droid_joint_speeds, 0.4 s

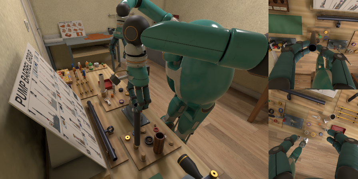R joints 127 66 -98 113 -70 67 -56, 445 -108 334, 20 15 -97, 58 -82 -1, 83, tips 0 -54 146, 12 46 146, -12 46 146. L joints 94 86 -69 99 -76 96 -39, 449 363 312, 0 1 -100, 27 -96 -1, 15, tips 0 16 145, 12 -16 146, -12 -15 146. Torso joints 476. Base. Camera 542 733 617, -19 -82 -54, -97 23 -1

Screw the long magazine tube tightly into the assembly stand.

[0.00, 0.00, 0.00, 0.00, 0.00, 0.00, 0.00, 0.54, 0.000, 0.025, -0.013, 0.000, -0.021, -0.027, 0.000, -0.021, -0.027, 0.14, -0.49, 0.01, -0.32, -0.08, 0.10, 0.19, 1.00, 0.000, 0.000, 0.000, 0.000, 0.000, 0.000, 0.000, 0.000, 0.000, 0.000, 0.000, 0.000, 0.000]
